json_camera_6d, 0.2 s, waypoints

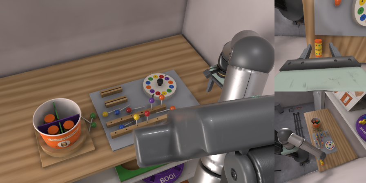R 320 14 1131, -9 69 71, -50 -65 57, 62. Camera 944, 3 -67 -74
{"arm": {"position": [0.320, 0.014, 1.131], "rotation": [-0.863, 0.305, -0.403, -0.497, -0.652, 0.573], "gripper": 0.062}}

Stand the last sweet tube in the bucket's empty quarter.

{"arm": {"position": [0.367, 0.013, 1.150], "rotation": [-0.888, 0.270, -0.372, -0.451, -0.669, 0.590], "gripper": 0.062}}
